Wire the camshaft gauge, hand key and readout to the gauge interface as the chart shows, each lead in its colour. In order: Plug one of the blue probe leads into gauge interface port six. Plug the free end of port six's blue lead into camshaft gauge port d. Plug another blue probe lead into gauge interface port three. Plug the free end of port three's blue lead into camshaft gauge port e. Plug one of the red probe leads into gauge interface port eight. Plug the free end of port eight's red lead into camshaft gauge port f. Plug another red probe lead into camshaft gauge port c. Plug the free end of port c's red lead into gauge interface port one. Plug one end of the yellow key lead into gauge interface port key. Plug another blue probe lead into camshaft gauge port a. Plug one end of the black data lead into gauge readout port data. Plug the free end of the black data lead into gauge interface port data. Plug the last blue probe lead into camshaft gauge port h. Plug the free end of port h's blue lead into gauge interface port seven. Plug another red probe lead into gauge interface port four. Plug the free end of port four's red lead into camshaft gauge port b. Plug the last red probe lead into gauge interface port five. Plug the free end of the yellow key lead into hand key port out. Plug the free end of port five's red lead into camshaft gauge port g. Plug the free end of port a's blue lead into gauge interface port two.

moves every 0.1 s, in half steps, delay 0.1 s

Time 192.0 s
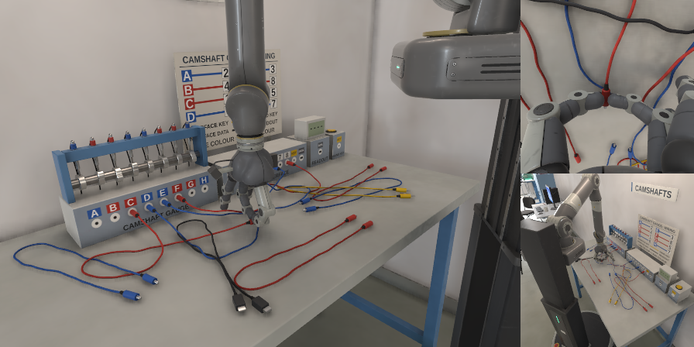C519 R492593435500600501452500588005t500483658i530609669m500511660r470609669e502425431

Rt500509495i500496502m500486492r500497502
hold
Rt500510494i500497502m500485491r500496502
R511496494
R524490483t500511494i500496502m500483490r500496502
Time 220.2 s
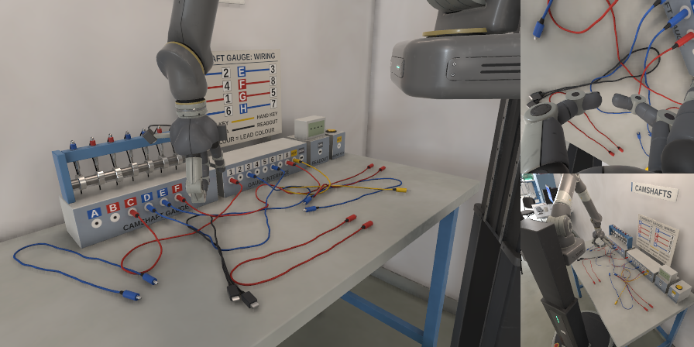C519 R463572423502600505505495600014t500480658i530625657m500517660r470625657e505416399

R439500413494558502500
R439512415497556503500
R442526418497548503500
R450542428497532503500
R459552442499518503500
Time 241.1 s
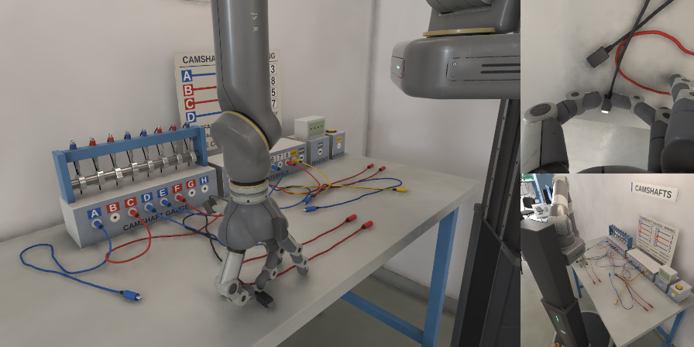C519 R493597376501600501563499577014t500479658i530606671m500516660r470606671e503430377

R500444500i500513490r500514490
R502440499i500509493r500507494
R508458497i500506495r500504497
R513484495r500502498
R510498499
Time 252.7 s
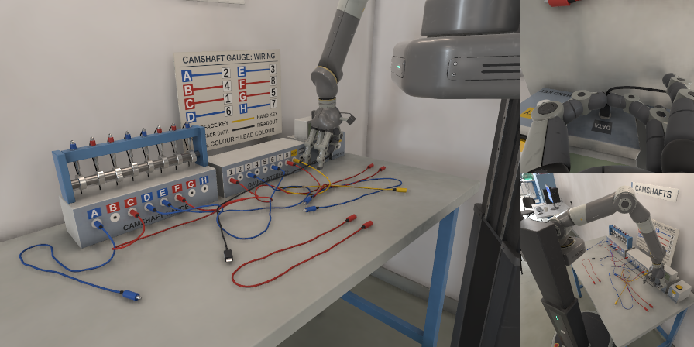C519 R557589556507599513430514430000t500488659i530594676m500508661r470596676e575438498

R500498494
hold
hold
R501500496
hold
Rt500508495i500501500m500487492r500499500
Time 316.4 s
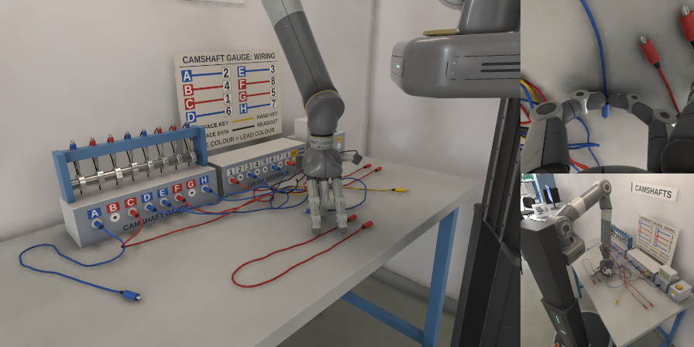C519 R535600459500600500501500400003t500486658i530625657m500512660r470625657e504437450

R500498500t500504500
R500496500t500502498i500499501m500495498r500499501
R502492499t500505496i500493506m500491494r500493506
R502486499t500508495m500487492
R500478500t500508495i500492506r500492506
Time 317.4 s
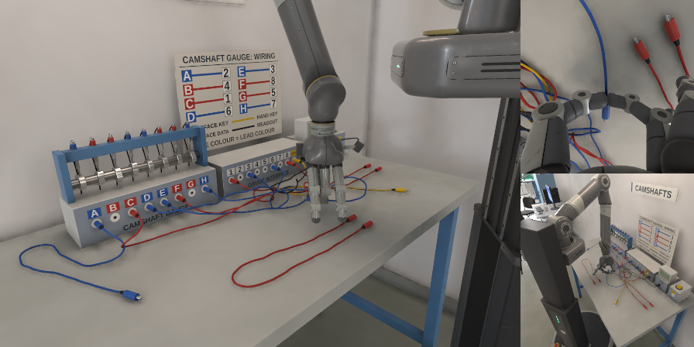C519 R535592459500600500501500400000t500488658i530609669m500509661r470609669e508428450

R500500500499500498500i500492505r500492505
Ri500492505r500492505
hold
R498496501
R497476510
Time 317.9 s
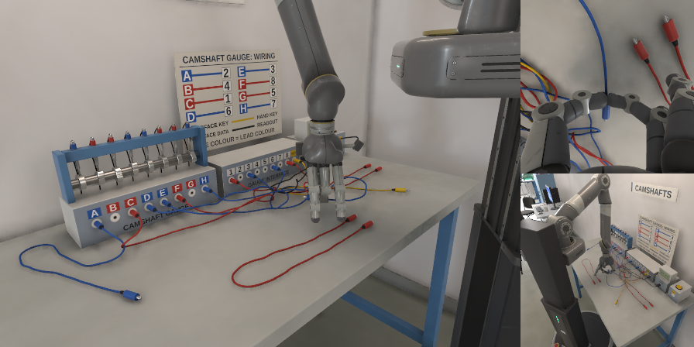C519 R535591459501600500501500400000t500488658i530598675m500509661r470599675e509427450

R497454522
R497450535
R498456543
R497460546500502500500
R500470542499508498500
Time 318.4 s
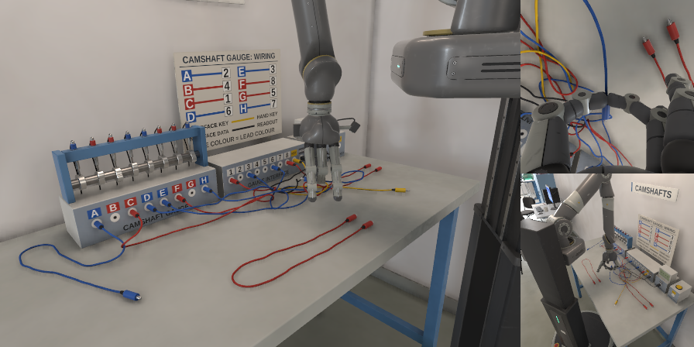C519 R534581466500600500501500400000t500488658i530598676m500509661r470598676e522414456

R501482540499516498500
R498488539497520499500
R498488537497522499500
R500488538497522499500
R499490540497526497500e558504533
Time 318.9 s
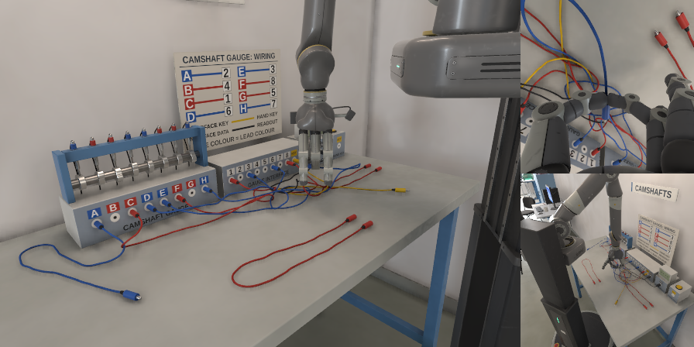C519 R534575477502600499486499401000t500488658i530598676m500509661r470598676e546409472

R499488566496544495500e564510537
R495488590492560494500e573522547
R491502603490564495500e562540553
R483520599492558496500e535556552
R470540586495536498500
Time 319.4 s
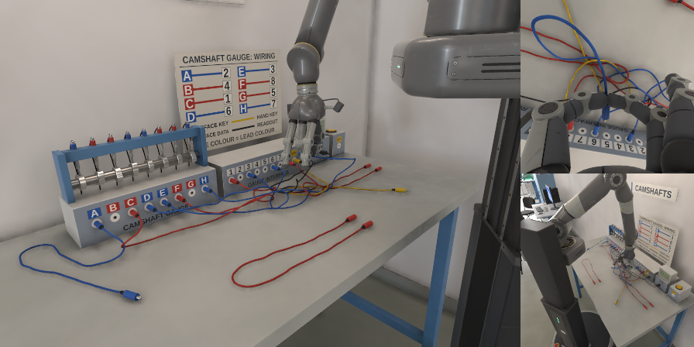C519 R533574500505599491440495420000t500488658i530598676m500509661r470598676e564414483

R465554571497514499500
R468556553
R472546537
R480534522
R487524513
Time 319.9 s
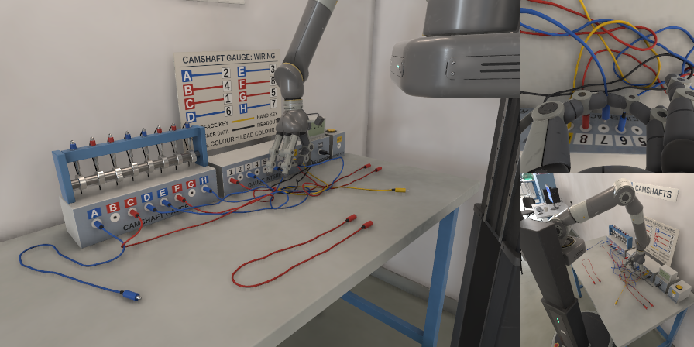C519 R524587515505599488431494428000t500488658i530598676m500509661r470598676e562432494

R494512508
R499502503503500501500
hold
hold
hold
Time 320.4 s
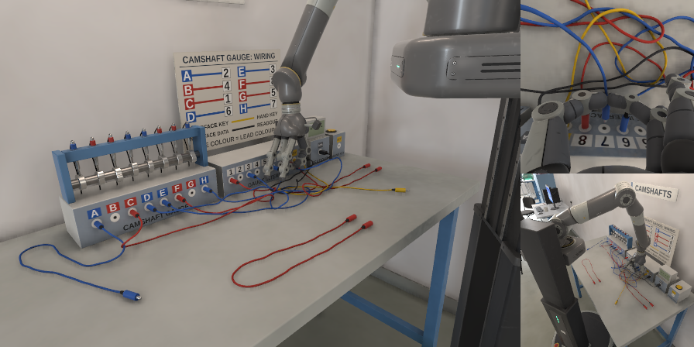C519 R523589517504599489431495427000t500488658i530598676m500509661r470598676e561435495

hold
R494504506
R488506515
R486506515
R491502510
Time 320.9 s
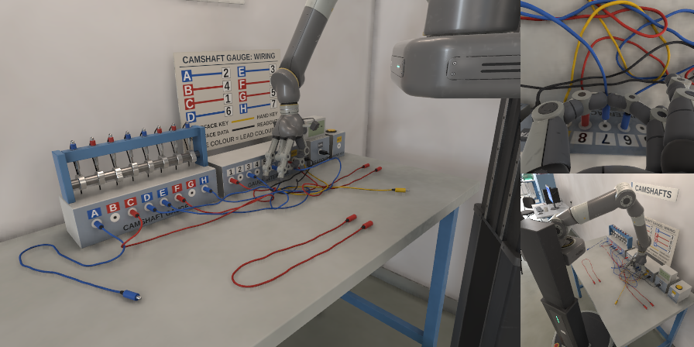C519 R522590518504599489431495427000t500488658i530598676m500509661r470598676e560437495

R494500506
R494500506
R493500504
hold
R495498504
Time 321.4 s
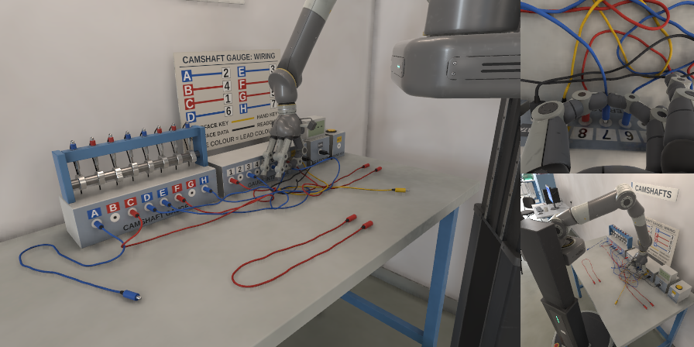C519 R520590520504599489431495428000t500488658i530598676m500509661r470598676e559438496

R492496503
R490496501
R490496501
R492496503
hold
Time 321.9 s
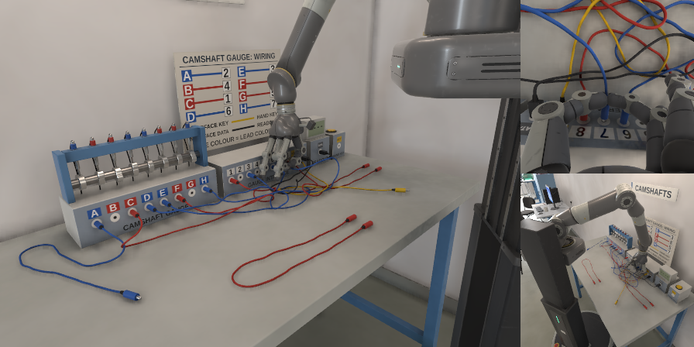C519 R519590520504599489431495428000t500488659i530598676m500509661r470598676e559438495

hold
R493496504509500508500
R493496504515500514500
R495496504513500514500
R494496506511500513500
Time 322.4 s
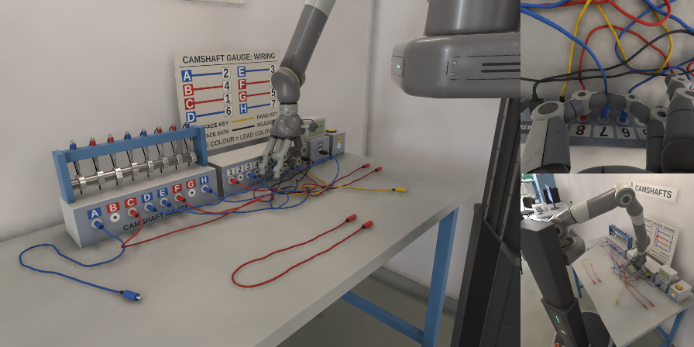C519 R519589520500600494431496428000t500488659i530598676m500509661r470598676e559435494

R489496512507500508500
R484494516
R481494519
R480496522
hold
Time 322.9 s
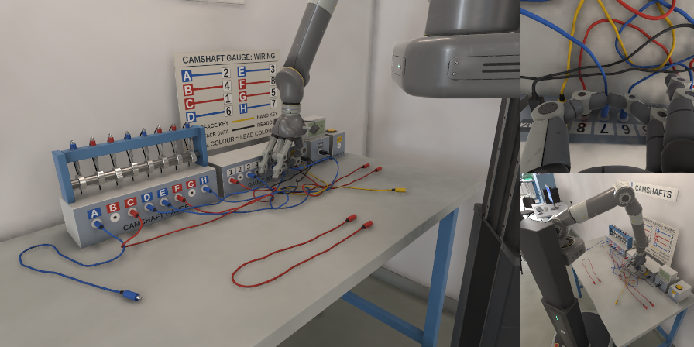C519 R518589521494600499431495428000t500488659i530598676m500509661r470598676e560434494

R487498513
R492498507
R496498501
R501498497
R502498495
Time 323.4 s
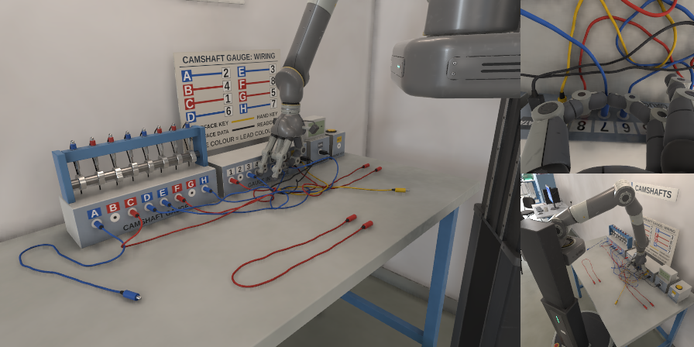C519 R518589521494600499431495428000t500488659i530598676m500509661r470598676e560433494

R504498494
hold
hold
R503498497i500501499r500501499
R501498497t500504496i500508495m500492495r500507496
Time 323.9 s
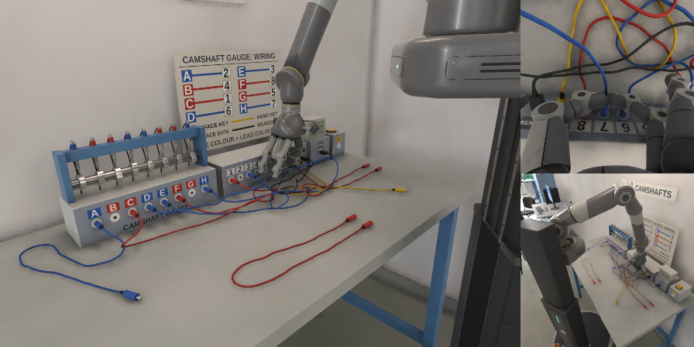C519 R518589521494600499431495428000t500488659i530598676m500509661r470598676e560433494

Rt500497498i500519488m500502498r500515491
R503496497t500492499i500521486m500509499r500524483
R503492497t500491499i500518487m500511500r500520486
R503486497i500511491r500513490
R509470489t500497500m500504501
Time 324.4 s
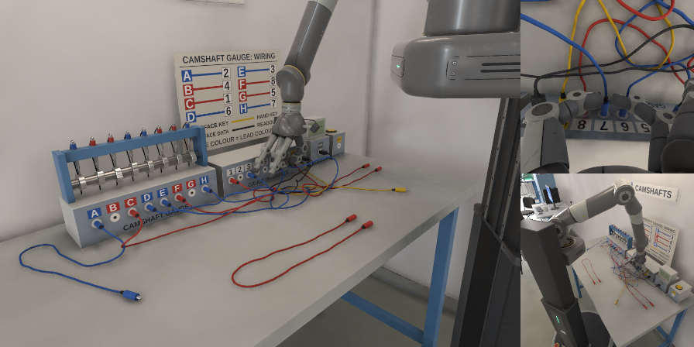C519 R518588520494600499431495428013t500481658i530621660m500517660r470621660e561432493

R514454480500508500500m500501500
R522448459500534500500
R526452434499562498500
R520458423499576496500
R513462421499578496500
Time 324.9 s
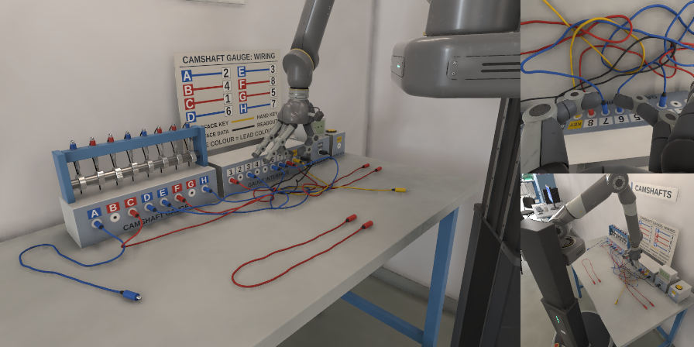C519 R523577511494600501415495447017t500479658i530625657m500519660r470625657e559418485

R511466420499580496500
R510466418497580497500
R508468419497580497500
R508468419497580497500
R508470419495580498500
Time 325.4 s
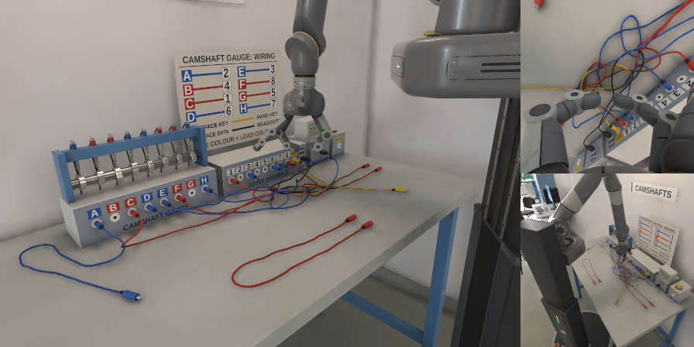C519 R527566487498600503404497529017t500479658i530625657m500519660r470625657e547403466

R510472418495578498500
R510476418496574499500
R509480421497566499500
R507488434497542499500
R504496450497516499500
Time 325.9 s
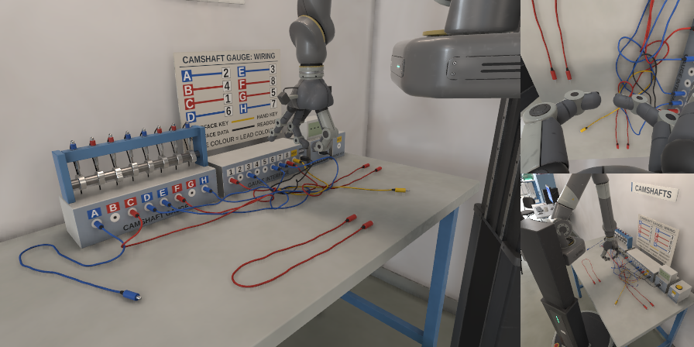C519 R529559465500600501445499583017t500479658i530625657m500519660r470625657e542394449

R504500473
hold
hold
R500500500500500500500
hold
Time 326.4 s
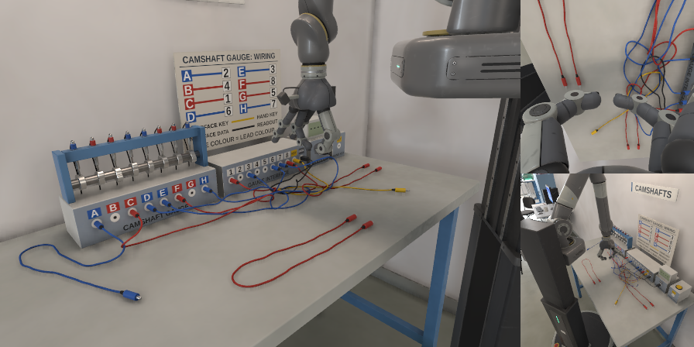C519 R530559460501600500448500585017t500479658i530625657m500519660r470625657e541393446

hold
B499500500
B491500500
B478500501
B469500507
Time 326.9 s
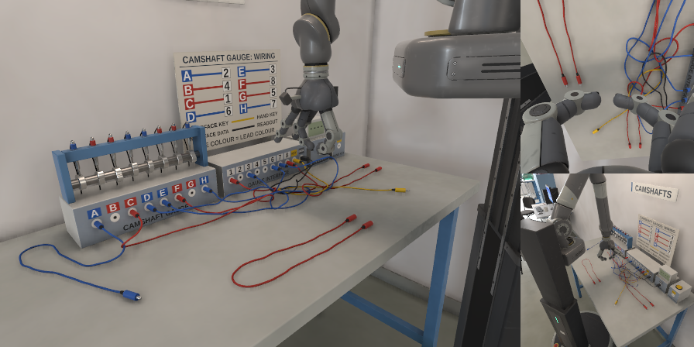C519 R533560461501600500450500586017t500479658i530625657m500519660r470625657e543393446

B471499512
B483499512
hold
hold
hold
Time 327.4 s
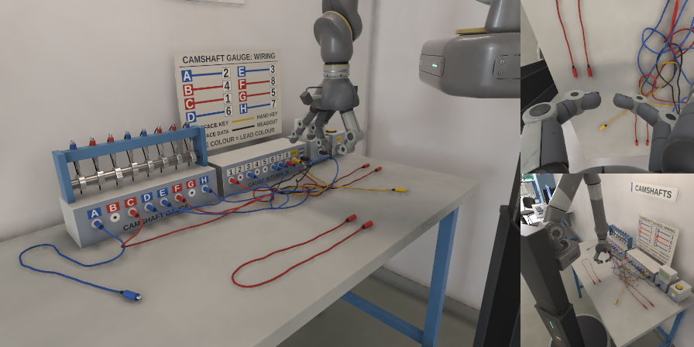C519 R541559456500600500447500585017t500479658i530625657m500519660r470625657e554393442

hold
hold
hold
hold
hold
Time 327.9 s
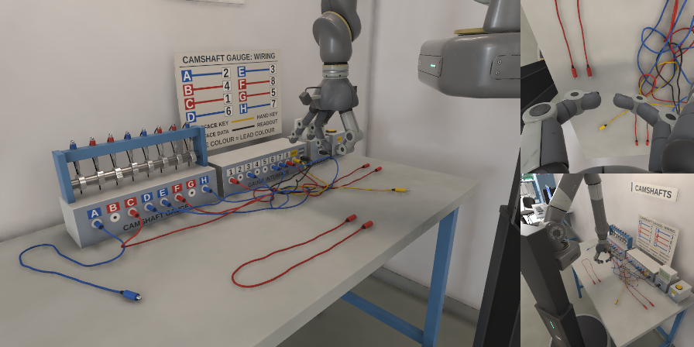C519 R542559457501600500448500585017t500479658i530625657m500519660r470625657e553393442

R505518496 B500500500
R509538490
R516558486
R519570483
R523572480
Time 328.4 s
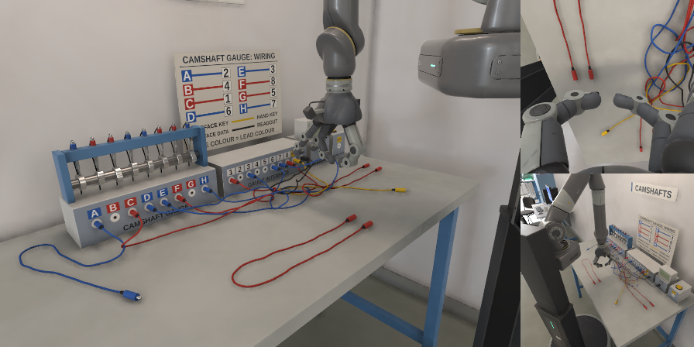C519 R544569455501600500448500585017t500479658i530625657m500519660r470625657e549399449

R522566478501500502500
R518552483
R511538490
R505520496
hold
